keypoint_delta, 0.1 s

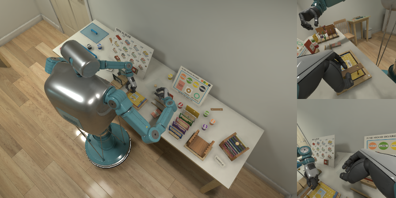R 79 1450 870, -71 58 41, 50 0 87, 12, tips 15 33 124, 21 60 125, 4 60 125. L -143 1590 958, -30 89 -33, -77 -3 64, 7, tips 17 -31 107, 18 -61 108, 6 -45 64. Base. Camera 2438, 1 87 49, 100 -1 0

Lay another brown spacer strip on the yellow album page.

R500500500500499500500499500t500500500i499500500m500501500 L500500501506500495494500504t500498499i500504498m500500500
